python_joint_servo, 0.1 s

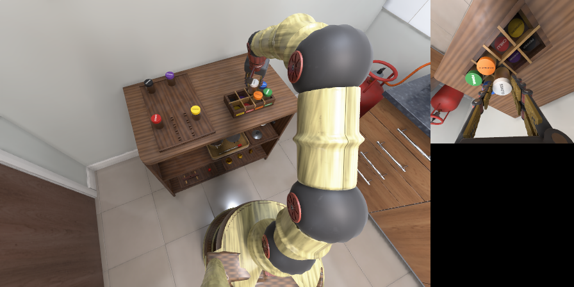R joints -2 15 29 81 -15 37 36, 732 -14 874, 32 -15 -94, 39 92 -1, 44. Torso joints 63. Camera 43 190 1535, 47 -1 -88, -2 -100 0
arm.servo_j([-0.041, 0.268, 0.508, 1.406, -0.266, 0.646, 0.624])
arm.gripper.move(0.044)
torso.move(0.063)

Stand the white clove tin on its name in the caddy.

arm.servo_j([-0.041, 0.271, 0.512, 1.406, -0.269, 0.637, 0.628])
arm.gripper.move(0.037)
